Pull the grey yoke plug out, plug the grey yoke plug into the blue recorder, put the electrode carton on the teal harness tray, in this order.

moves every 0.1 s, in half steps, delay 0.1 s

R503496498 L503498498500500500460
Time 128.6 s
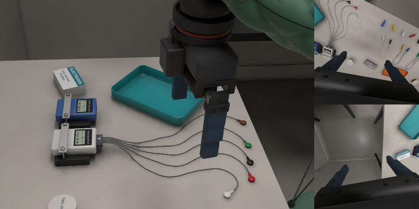C537 R463595534500600500525500403110e558562617 L514591357500600500525500403110e616556284

L499502506500500500460
L491510519500502500460
L478524538500502500460
L465538554500504500478
L457550570500506500500e426508541
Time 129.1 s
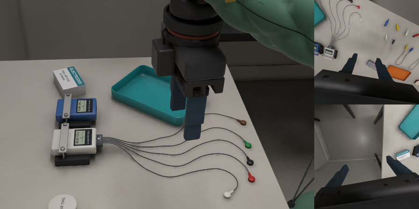C537 R464595534500600500525500403110e558562617 L510596364500600500524500403050e609557287

L453554575501506502500e421508547
L453554578501506502500e418510551
L453554578501506502500
L454554580500506500500
L452554577501504502500
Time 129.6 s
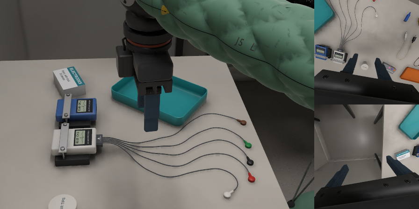C537 R463595534500600500525500403110e558562617 L498609383501600500519500402050e594558297

L452554577501506502500e421524562
L451554579501506502500e423524565
L455554574501506502500e426524568
L457560570501506502500
L464566560
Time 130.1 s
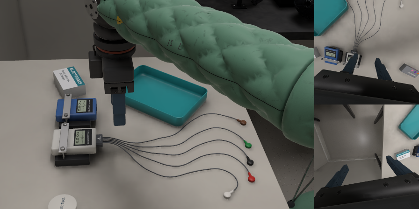C537 R463596534500600500525500403110e558562617 L485624403501600500514500401050e576562311

L470570551498504501500
L480560534498504501500
L488544521501504502500
L495524511
hold
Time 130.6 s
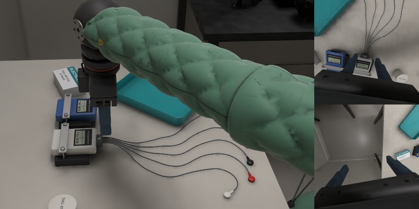C537 R463595534500600500525500403110e558562617 L478640414500600500511500401050e565571321

L502498499
hold
hold
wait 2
L505494497
Le493498510
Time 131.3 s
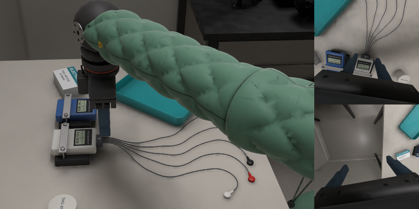C537 R463595534500600500525500403110e558562617 L478640414500600500511500401050e565572321

hold
hold
hold
L500508500
L497522500
L494536499
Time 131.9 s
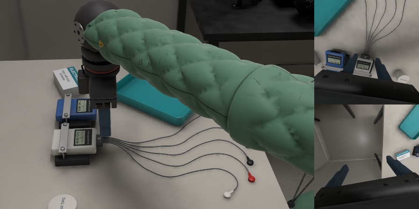C537 R463595534500600500525500403110e558561617 L478641414500600500511500401050e565572322

L494542499
L496540498
L499534498
L502526499
L502520499
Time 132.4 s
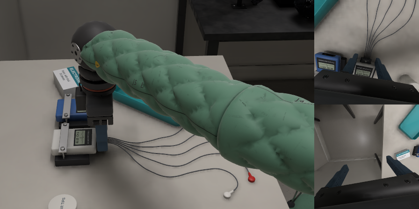C537 R463595534500600500525500403110e558561617 L476651413500600500511500401050e563577322

L502508499
L502500499
hold
hold
L502498499500502500460
L502498499500502500460
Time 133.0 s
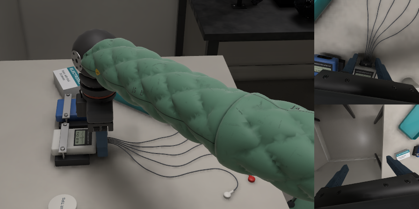C537 R463595534500600500525500403110e558561617 L476654413500600500511500401050e563578322

L502496499500500500460
L502496499500500500490
L507496500500500500490e494500509
L514496500500500503490
L524496503
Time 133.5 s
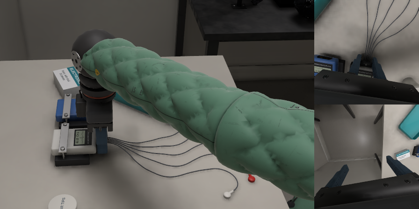C537 R463596534500600500525500403110e558562617 L477654413499600500510500401031e563577322

L533496506
L527496520
L507498544
L496500567
L492498575e456506566
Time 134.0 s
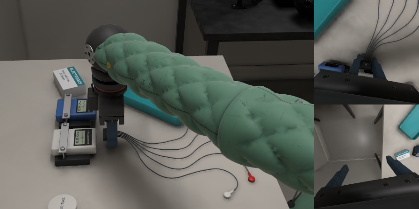C537 R464595534500600500525500403110e558562617 L481654420499600500510500400031e562577323

L492496575500500500500e459504566
L494494573e462506564
L493496562e466510559
L490496541
L491498521
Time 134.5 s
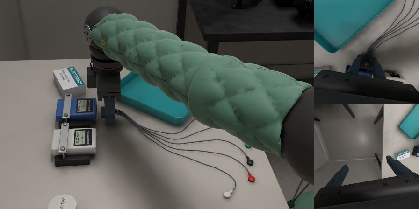C537 R463595534500600500525500403110e558561617 L478654439500600499510499400031e553576339

hold
hold
hold
hold
hold
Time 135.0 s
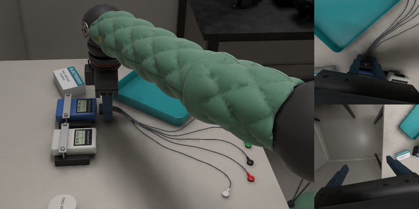C537 R464595534500600500525500403110e558561617 L477654440500600500510500400031e552577340

L499498498502500499500
L496498498502500496500
L493496497
L492496499
L489496498
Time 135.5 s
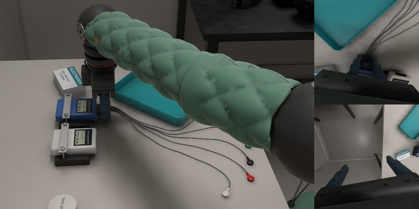C537 R463595534500600500525500403110e558561617 L475654440502600501510500400031e552578341

L488496497
L485498496
L480498497
hold
hold
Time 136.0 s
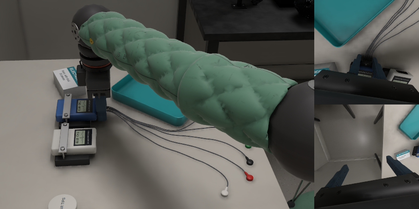C537 R464595534500600500525500403110e557561617 L473654440503600500510500400031e551579342

L499496498
L504496499
L506496498
hold
hold
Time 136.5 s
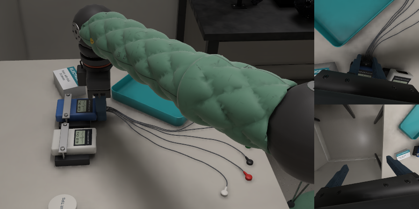C537 R463596534500600500525500403110e557561617 L473654440501600500510500400031e551578341

L506496498500500500540
L506496498500500500540
L506496498500500500540
R502496499 L503496500500500500528
hold
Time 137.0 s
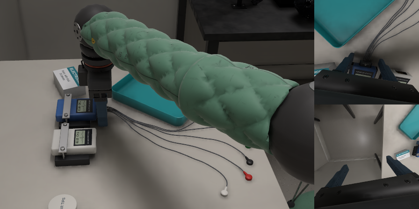C537 R464595534500600500525500403110e558561617 L474654439501600500510500400078e552578341

hold
L502494499
L504480499
L506460498e499486508
L507444500501510502500
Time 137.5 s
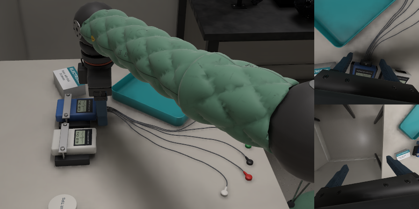C537 R463595534500600500525500403110e558561617 L474651440501600500510500400078e552576341

L507436500501524502500
L503444505500534500500
L495454511498538501500
L483468527498538501500e480500544
L472482537500540500500e472510557
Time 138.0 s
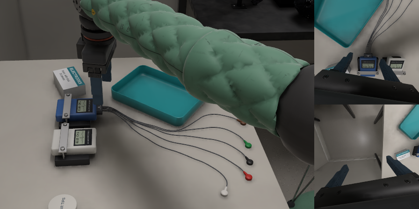C537 R463595534500600500525500403110e558561617 L474639442501600500485500401078e552572342

L467492546500540500500e467516568
L464498546500538500500e471522565
L464496546501540502500e468522572
L464496546501540502500
L462496547500540503500
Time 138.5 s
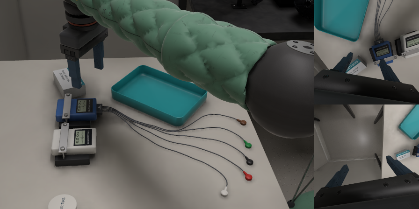C537 R463596534500600500525500403110e557561617 L463637455501600500448501415078e545574358

L463498548500540503500
L465498547501538502500
R503496498 L464498546501540502500e477522581
L468506538500540500500e482522574
L476514532500538503500
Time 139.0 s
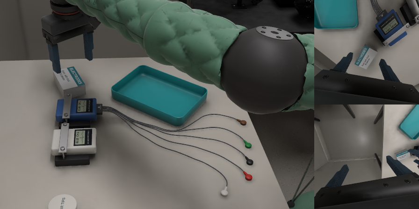C537 R463595534500600500525500403110e557561617 L454638466500600500423500436078e541577371

L487524519500532503500
L494526509501528502500
L500516500500516500500
hold
hold
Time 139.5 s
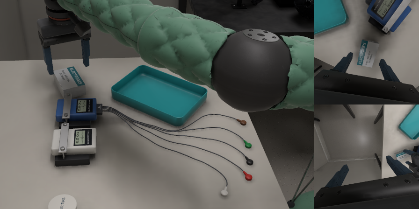C537 R463595534500600500525500403110e557561617 L451644470500600500411500455078e539582378

hold
hold
L502498499
L502504499
L500518497501500502500
L500530497
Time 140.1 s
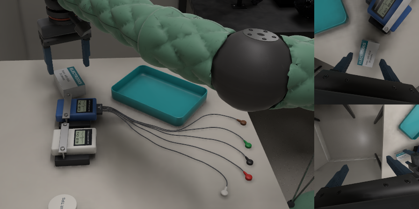C537 R463595534500600500525500403110e557561617 L451644470500600500411500455078e539583378

L500542497e492534520
L500540497e492530523
L500536497
L502520499
hold
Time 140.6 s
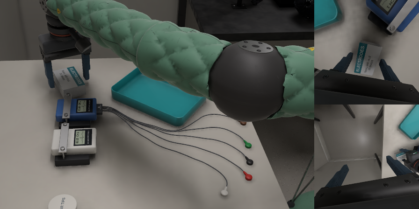C537 R463595534500600500525500403110e557561617 L450655469500600500411500455078e539588378

hold
hold
hold
hold
L503496500
hold
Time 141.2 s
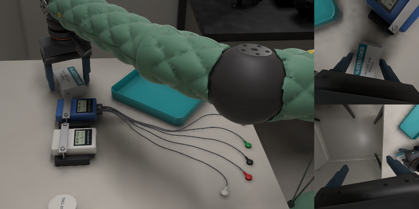C537 R463595534500600500525500403110e557561617 L450655469499600500411500455078e539588378

hold
hold
L502496499500500500460
L502496499500500500460
L503496498500500500460
L503496498500500500490
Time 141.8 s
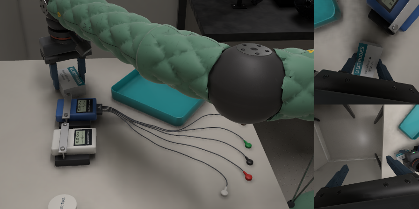C537 R463595534500600500525500403110e557561617 L450655470500600500411500455054e539588378

L503486498500500500490
L503470500500500500490
L502446499500500500490
L503426498e501472519
L527424493
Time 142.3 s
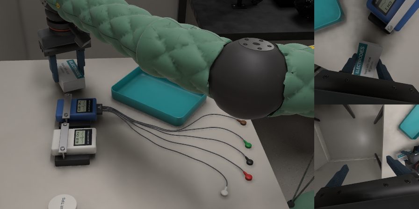C537 R463595534500600500525500403110e557561617 L450648470500600500411500455053e539585378

L563442489
L595468481
L607486478502500499500e519490430
L614496477e520494432
L615498479e519496440
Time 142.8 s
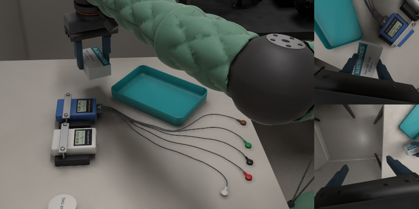C537 R463595534500600500525500403110e557561617 L469638466499600500411499455053e543577364

L614498480e519500444
L617496478e520498446
L612500478e520502449
L604506480e515508460
L581518486e511510470
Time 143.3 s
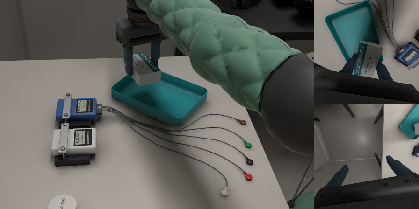C537 R463595534500600500525500403110e557561617 L498639461499600500411499455053e550573347

L546528492
L519526496
L506514498
hold
hold
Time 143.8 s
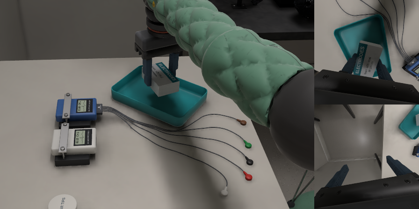C537 R463596534500600500525500403110e557561617 L506644460500600500411500455053e552575342

hold
L503510500
L503526500
L502540499
L500542497
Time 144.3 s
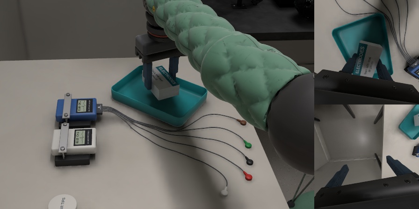C537 R463595534500600500525500403110e557561617 L506649460500600500411500455053e551578342

L503532498
L504520499
L503506500
hold
hold
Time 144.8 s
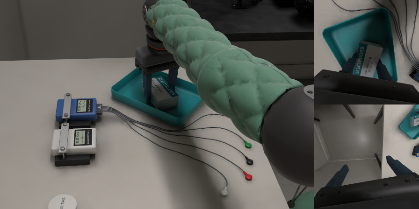C537 R463595534500600500525500403110e557561617 L506654460500600500411500455053e550581342

hold
L503498498500500500525
hold
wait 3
L502498499
hold
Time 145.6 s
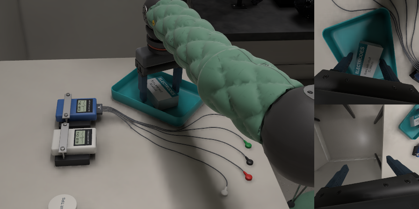C537 R463595534500600500525500403110e557561617 L506655460500600500411500455078e550581342

hold
L502488499
L502472499e497492510
L502450499e500476507
L502426499e503464508
L504412499
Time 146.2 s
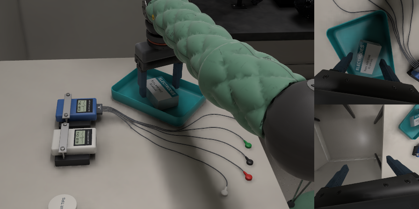C537 R463595534500600500525500403110e557561617 L506648460500600500411500455078e551575342

L502408499
L502420499
L502442499
L502464499
L502482499
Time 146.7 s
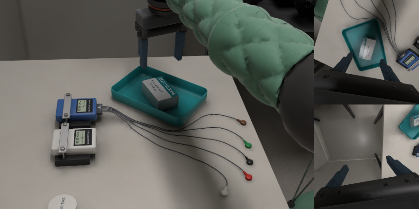C537 R463595534500600500525500403110e557561617 L506630460500600500411500455078e553568342

hold
hold
hold
hold
hold
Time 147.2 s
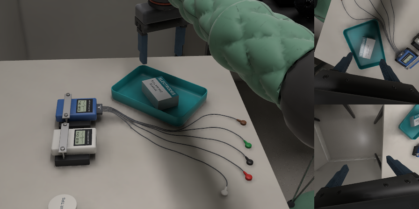C537 R463595534500600500525500403110e557561617 L506628460500600500411500455078e553567342

hold
hold
hold
hold
hold
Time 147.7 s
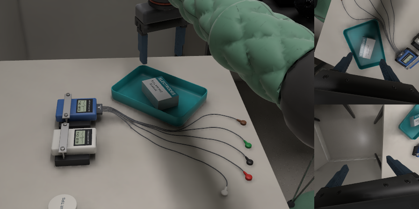C537 R463595534500600500525500403110e557561617 L506628460500600500411500455078e553567342

done
